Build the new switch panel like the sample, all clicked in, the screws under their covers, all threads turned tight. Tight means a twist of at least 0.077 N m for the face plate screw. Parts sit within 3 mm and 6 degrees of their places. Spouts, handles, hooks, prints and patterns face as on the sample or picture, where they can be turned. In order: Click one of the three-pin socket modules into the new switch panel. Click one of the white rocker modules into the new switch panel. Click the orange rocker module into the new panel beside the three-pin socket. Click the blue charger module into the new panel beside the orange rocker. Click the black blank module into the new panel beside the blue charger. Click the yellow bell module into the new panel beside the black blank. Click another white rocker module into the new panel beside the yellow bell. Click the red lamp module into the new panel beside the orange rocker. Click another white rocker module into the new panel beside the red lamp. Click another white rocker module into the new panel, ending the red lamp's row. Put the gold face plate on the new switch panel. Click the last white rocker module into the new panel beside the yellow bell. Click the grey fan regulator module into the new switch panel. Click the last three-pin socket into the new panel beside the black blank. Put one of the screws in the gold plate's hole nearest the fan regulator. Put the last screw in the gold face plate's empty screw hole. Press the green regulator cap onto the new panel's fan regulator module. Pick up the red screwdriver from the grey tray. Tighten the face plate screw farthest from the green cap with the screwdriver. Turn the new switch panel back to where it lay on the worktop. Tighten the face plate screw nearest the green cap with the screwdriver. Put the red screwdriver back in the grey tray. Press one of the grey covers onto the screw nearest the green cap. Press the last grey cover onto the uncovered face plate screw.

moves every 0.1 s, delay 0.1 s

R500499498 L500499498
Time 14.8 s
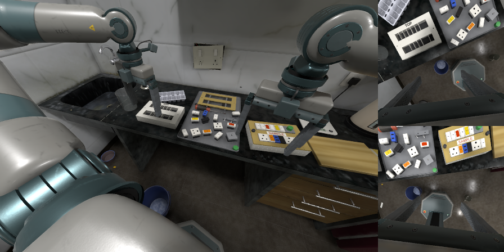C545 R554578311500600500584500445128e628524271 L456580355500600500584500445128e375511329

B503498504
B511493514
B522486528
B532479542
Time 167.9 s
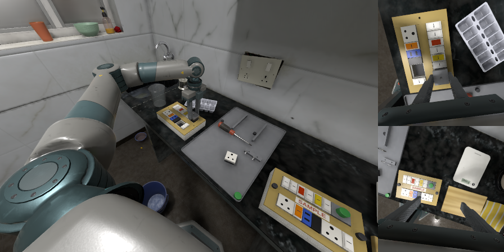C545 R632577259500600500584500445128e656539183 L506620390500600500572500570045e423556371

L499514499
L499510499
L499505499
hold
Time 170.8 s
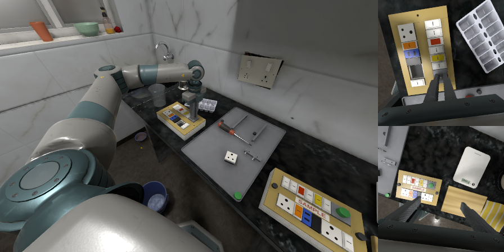C545 R632577259500600500584500445128e656539183 L506622391500600500572500570013e423557371

L499524499
L499526499
L498526499
hold
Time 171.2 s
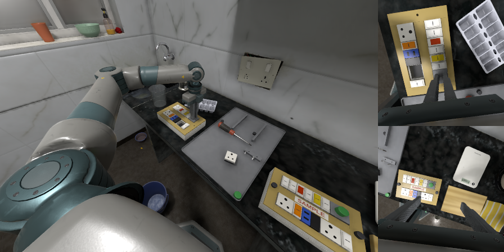C545 R633578260500600500584500445128e657540185 L507624392500600501572499570013e424558372

L498526499
hold
hold
L498512499
L499497498
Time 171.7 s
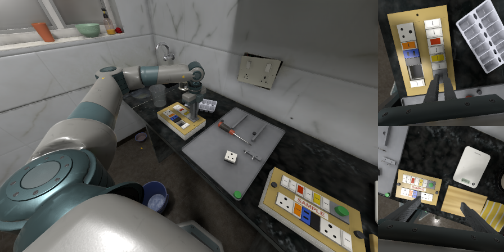C545 R633578260500600500584500445128e657540185 L507623392500600501572499570013e424558373

L501483496e502488501
L505471490500498500540
L516469473500496499540
L526479456501494499535
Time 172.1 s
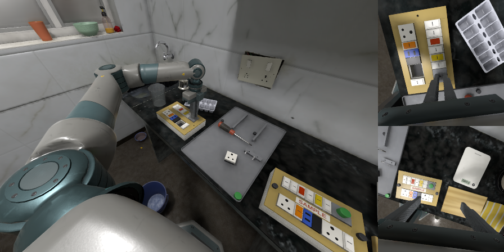C545 R632577259500600499584500445128e656539183 L507620389499600499572501570022e424555370

L534491445500493500500
L538498443500492500500
L539500442499492500500
L539500442499492500500
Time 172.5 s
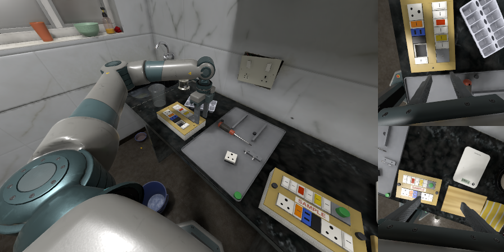C545 R632577259500600500584500445128e656539183 L516615377500600500567500574057e432553373

L538499441500492500500e549498505
L538499441500492500500e552497503
L538500441500492500500
L538501441499492499500
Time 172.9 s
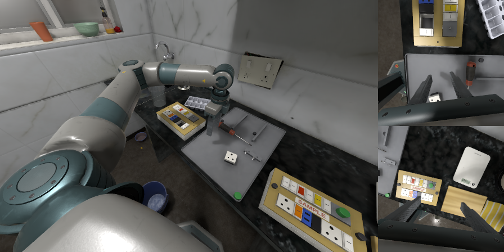C545 R632578259500600500584500445128e656539183 L530615355499600500559500581057e448553375

L538506442499492499500
L535513446499492499500
L527522458500493500500
L517527472500495500500
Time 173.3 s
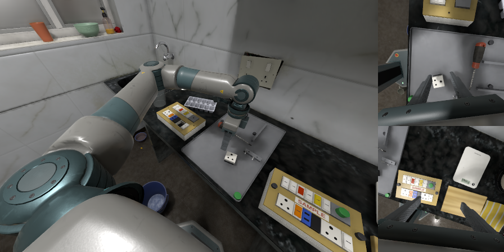C545 R632578259500600500584500445128e656539183 L543617336500600500551500586057e467554374

L508523485
L502515494
hold
hold
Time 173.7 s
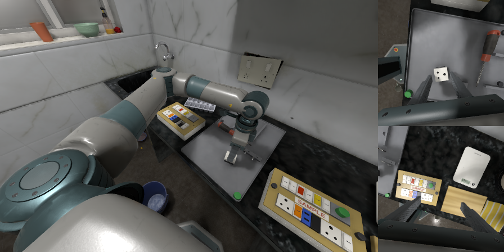C545 R632578259500600500584500445128e656539183 L548625329499600500547500588057e475559372

L499500500
hold
hold
hold
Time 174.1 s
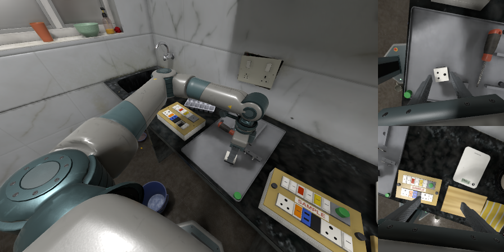C545 R632578259500600500584500445128e656539183 L548625329500600500547500588057e475560372

hold
hold
L498499500
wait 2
L498505500
L499511500500500499500
L499515500
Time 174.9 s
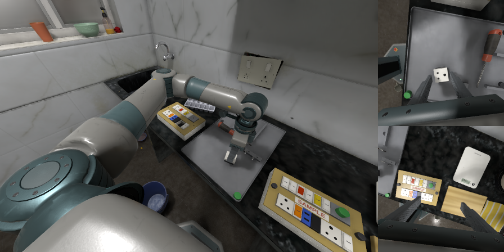C545 R632578259500600500584500445128e656539183 L548626329500600500547500588057e475560372

L499514500
L499509500
hold
L499501500
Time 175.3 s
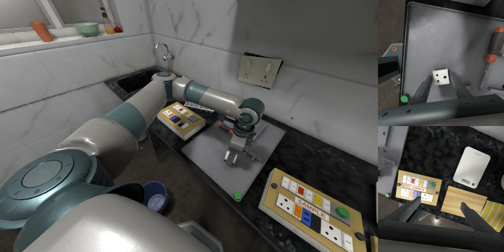C545 R632578259500600500584500445128e656539183 L548630329500600500547500588057e474563372

hold
L499500500500500500460
L499499500500500500460
L499499499500500500460
L499499499500500500490
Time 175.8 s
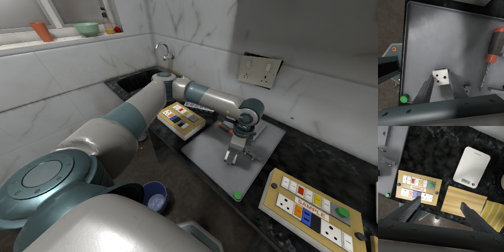C545 R632578259500600500584500445128e656539183 L548631329500600500547500588045e474564372

L499490499500500500490
L498475500500500500490e501483501
L495459503500501500500e498471502
L489449508500502500500
L478453517500504500500
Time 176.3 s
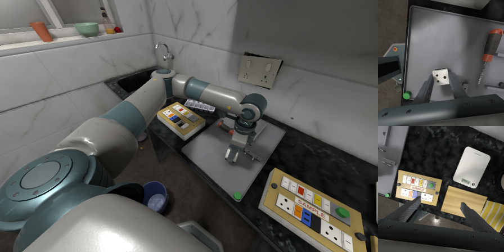C545 R632578259500600500584500445128e656539183 L547624329500600500547500588045e474559372

L465466529500506500500
L453482538500507500500
L447493543500507500500
L445497545500507501500
